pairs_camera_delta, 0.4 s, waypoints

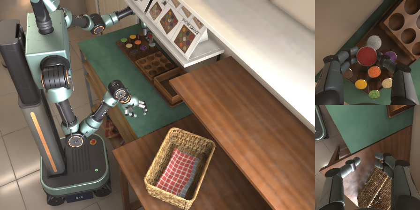R -94 41 1692, 38 47 80, 89 -41 -18, 33, tips 0 -26 145, 12 25 147, -12 25 146. L -56 -462 2229, 19 69 70, -30 72 -63, 38, tips 0 28 145, 12 -28 146, -12 -28 147. Base. Camera 1484, 3 -65 -76

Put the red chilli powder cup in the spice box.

R: position x=+0 y=+0 z=+0 grip=+1 thumb thumb_x=+0 thumb_y=+0 thumb_z=+0 index index_x=+0 index_y=+0 index_z=+0 middle middle_x=+0 middle_y=+0 middle_z=+0 | L: position x=+81 y=+104 z=-87 rotation rx=+0.1 ry=-2.1 rz=-2.7 grip=-14 thumb thumb_x=+0 thumb_y=-13 thumb_z=-3 index index_x=+0 index_y=+10 index_z=-2 middle middle_x=+0 middle_y=+11 middle_z=-2 | base forward=+0 left=+0 turn_left=+0.0
